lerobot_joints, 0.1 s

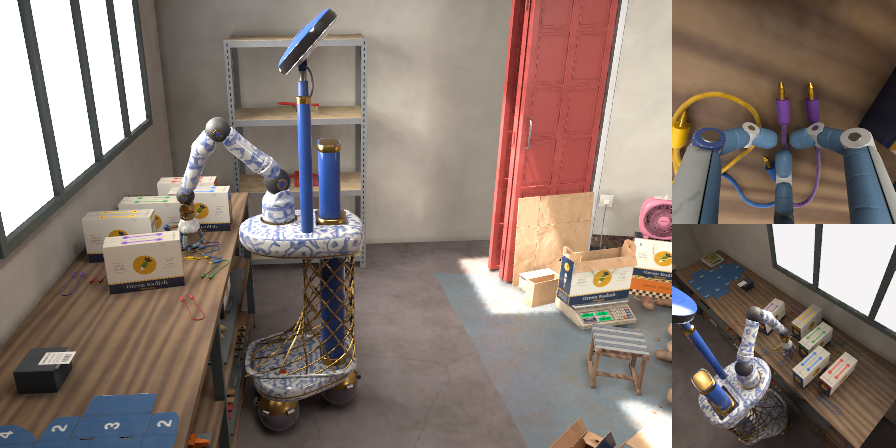R joints -25 38 -21 122 18 22 94, 445 21 7, 3 -11 -99, -21 -97 10, 16, tips 0 -16 132, 13 8 132, -14 8 132. Torso joints 572. Base. Camera -38 2438 1039, -6 -93 -36, -100 6 -1
{"j1.pos": -25.4, "j2.pos": 38.0, "j3.pos": -21.2, "j4.pos": 122.4, "j5.pos": 18.0, "j6.pos": 21.9, "j7.pos": 93.7, "grip.pos": 11, "thumb_x.pos": 0.0, "thumb_y.pos": -16.5, "thumb_z.pos": 132.3, "index_x.pos": 13.3, "index_y.pos": 7.6, "index_z.pos": 132.4, "middle_x.pos": -13.6, "middle_y.pos": 7.6, "middle_z.pos": 132.2, "t1.pos": 572.1, "forward.pos": 0.0, "left.pos": 0.0, "turn_left.pos": 0.0}

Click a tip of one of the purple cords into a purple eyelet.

{"j1.pos": -26.1, "j2.pos": 36.6, "j3.pos": -22.2, "j4.pos": 122.6, "j5.pos": 17.5, "j6.pos": 23.1, "j7.pos": 94.0, "grip.pos": 15, "thumb_x.pos": 0.0, "thumb_y.pos": -17.7, "thumb_z.pos": 132.3, "index_x.pos": 15.3, "index_y.pos": 8.9, "index_z.pos": 132.8, "middle_x.pos": -15.6, "middle_y.pos": 8.7, "middle_z.pos": 132.6, "t1.pos": 572.2, "forward.pos": 0.1, "left.pos": -0.1, "turn_left.pos": 0.0}
